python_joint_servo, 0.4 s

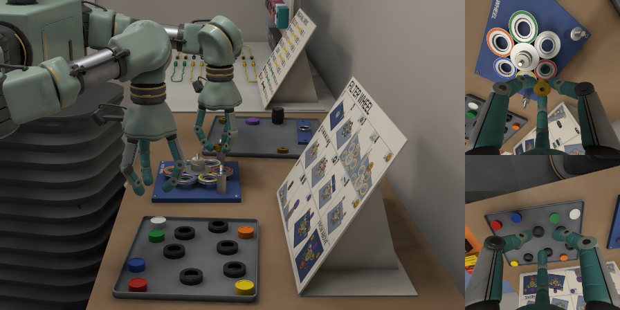R joints 89 64 -77 119 -129 125 131, 412 -330 132, 0 0 -100, 50 87 0, 37, tips 0 -27 146, 23 13 147, -23 13 147. L joints 83 14 -77 100 -141 128 114, 463 10 95, 1 0 -100, 25 97 1, 24, tips 0 19 146, 18 -10 146, -17 -10 146. Torso joints 337. Base. Camera 753 -1381 573, -17 93 -33, 98 19 1
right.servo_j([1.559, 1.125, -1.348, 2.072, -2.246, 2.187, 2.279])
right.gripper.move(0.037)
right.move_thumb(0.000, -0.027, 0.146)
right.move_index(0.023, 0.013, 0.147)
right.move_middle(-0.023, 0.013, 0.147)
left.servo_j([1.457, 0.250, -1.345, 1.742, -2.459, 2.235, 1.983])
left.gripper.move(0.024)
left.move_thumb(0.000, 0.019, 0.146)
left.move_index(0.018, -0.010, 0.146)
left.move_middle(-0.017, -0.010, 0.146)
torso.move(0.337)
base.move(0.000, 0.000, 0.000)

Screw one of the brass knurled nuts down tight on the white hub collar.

right.servo_j([1.559, 1.124, -1.348, 2.071, -2.246, 2.187, 2.280])
right.move_thumb(0.000, -0.026, 0.147)
right.move_index(0.023, 0.014, 0.147)
right.move_middle(-0.023, 0.014, 0.147)
left.servo_j([1.433, 0.246, -1.308, 1.919, -2.478, 2.320, 2.402])
left.gripper.move(0.009)
left.move_thumb(0.000, 0.008, 0.141)
left.move_index(0.003, -0.002, 0.139)
left.move_middle(-0.002, -0.002, 0.139)
